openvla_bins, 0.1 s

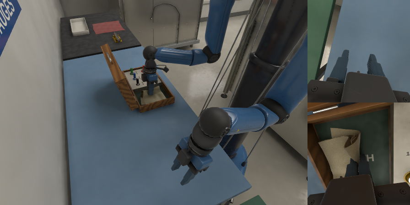R -20 -59 1001, -1 84 54, -37 -50 78, 7. L 86 226 558, -30 79 53, -48 -61 64, 42. Base. Camera 691, -1 -72 -69

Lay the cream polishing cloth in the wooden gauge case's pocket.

130 130 126 128 126 124 11 128 128 128 128 128 128 114 128 128 128
